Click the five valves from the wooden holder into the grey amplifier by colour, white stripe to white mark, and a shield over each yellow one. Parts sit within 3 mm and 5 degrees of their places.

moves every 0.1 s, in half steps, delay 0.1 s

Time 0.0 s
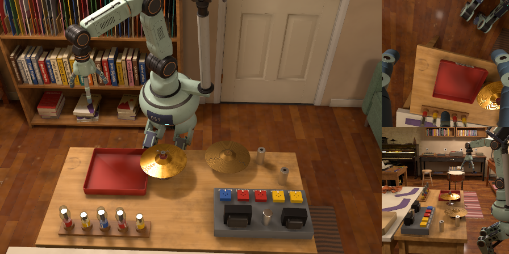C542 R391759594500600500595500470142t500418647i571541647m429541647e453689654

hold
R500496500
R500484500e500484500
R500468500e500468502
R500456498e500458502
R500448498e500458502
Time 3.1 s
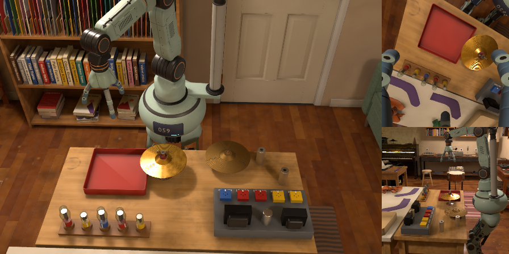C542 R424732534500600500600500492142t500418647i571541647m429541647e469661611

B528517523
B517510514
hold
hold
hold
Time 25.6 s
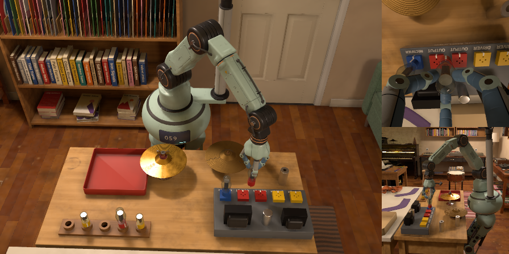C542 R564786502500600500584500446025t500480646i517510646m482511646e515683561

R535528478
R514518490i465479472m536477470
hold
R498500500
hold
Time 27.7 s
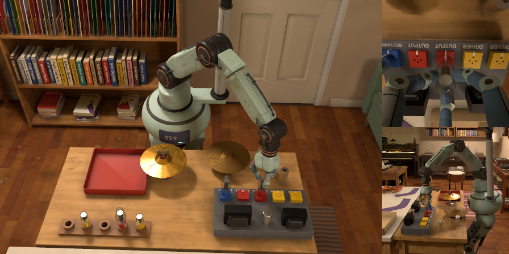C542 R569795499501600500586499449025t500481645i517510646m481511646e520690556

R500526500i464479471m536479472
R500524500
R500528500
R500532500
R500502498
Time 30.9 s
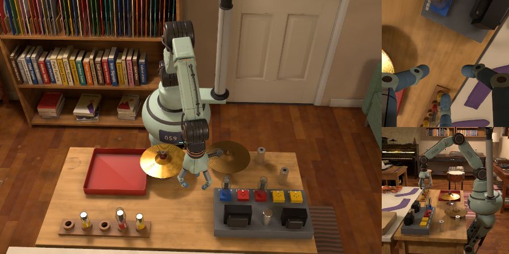C542 R497783484501600500473500404056t500464647i531518646m469518647e486677558

R383518474502564502500
R381518474500566502500
R384516477498564502500
R384516477500562502500
R383518474500562502500
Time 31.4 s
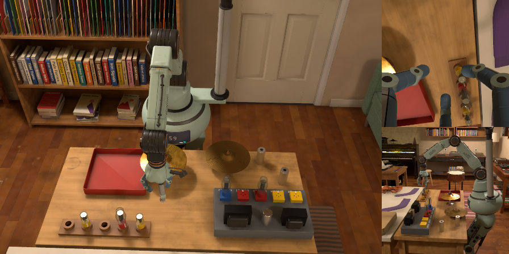C542 R465788477501600501423501437056t500464647i531518646m469518647e474683552

R385518475500560502500
R388520477500550502500
R394524478500536502500
R418528483500520500500
R451530489498508500500
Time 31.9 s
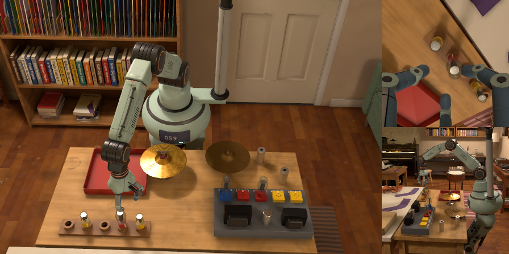C542 R437794471501600501404501472056t500464647i531518646m469518647e460693544

R477524494498502502500
R494510499
R500502500
hold
hold
R502518502500492500500t500512500i490494500m510494500
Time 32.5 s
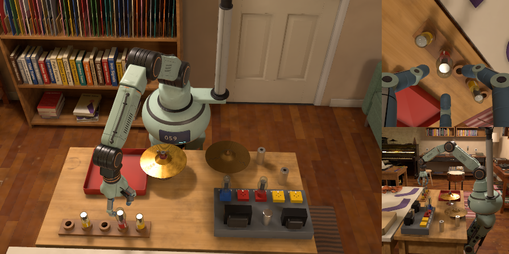C542 R434797470501600500404501473056t500464647i531518646m469518647e459695543

R504534503500484500500
R504542503500482500500t500513500i490494500m510493500
R502542500500484500500t500502499i498498499m502498499
R500532500500490500500t500509496i489493495m511493495
R500520500t500504500i496498500m504498500
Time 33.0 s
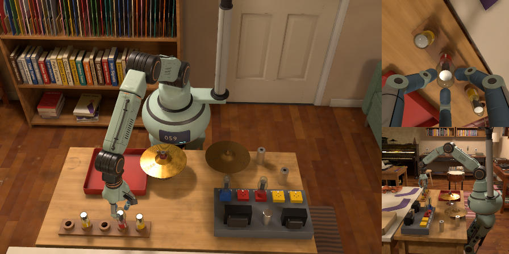C542 R434805471501600500408501462031t500478647i521512646m479512647e458698541

R500510500500498500500t500500501i500500501m501500500
Rt500511495i486492493m516492492
Rt500523487i471483480m529484480
R500502500t500528482i465480472m535481473
Rt500527483i466480473m534481474
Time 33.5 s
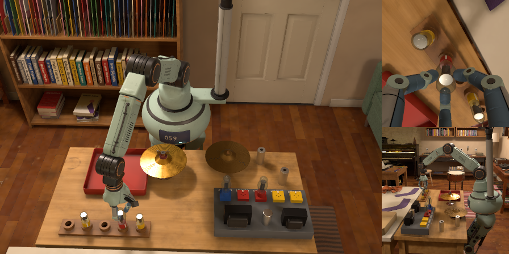C542 R434808471501600500409501459025t500481645i518511645m482510645e458700540

R500498500t500526484i466480474
R500478500
R506456503500498500500
R523432519500490500500
R546420535500478500500
R574434550500460500500
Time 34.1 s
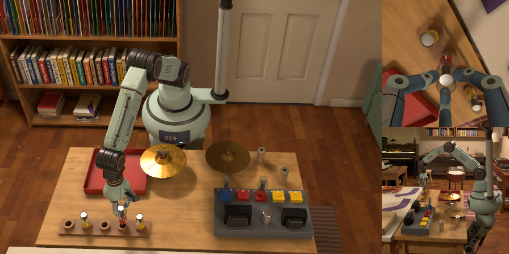C542 R438797473500600500411500455025t500481645i518511645m482510645e462690547

R597454557500446500500
R614468545500438500500
R623472529502434498500
R627476515502432498500
R627478505500432498500
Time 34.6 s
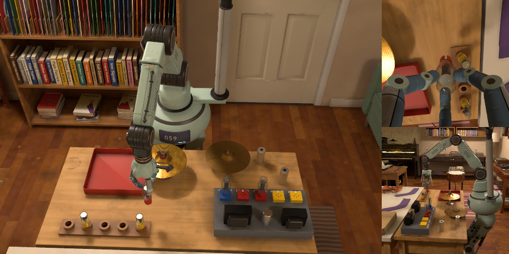C542 R466786485500600500446500416025t500481645i518511645m482510645e476677558

R630478502500432498500
R626478499502434498500
R629478497500434498500
R628480499500434498500
R626480501500434498500
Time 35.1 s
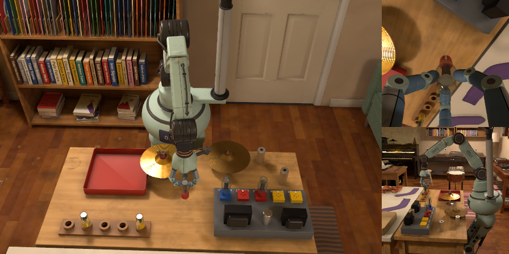C542 R501780485500600500507500400025t500481645i518511645m482510645e489676560

R626480503500434498500m534482475
R624482511500434498500
R622486523500436498500
R616492542500436498500
R609504557500438498500
